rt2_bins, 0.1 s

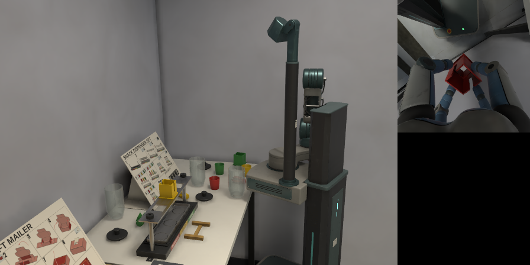R 60 -330 170, 0 0 -100, 61 -79 0, 71, tips 0 -45 158, 36 0 162, 0 45 158, -35 0 162. Base. Camera -805 1611 851, 63 -72 -28, -76 -65 -4

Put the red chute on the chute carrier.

0 128 128 128 128 128 128 142 128 128 128 128 128 128 128 128 128 128 128 128 128 128 127
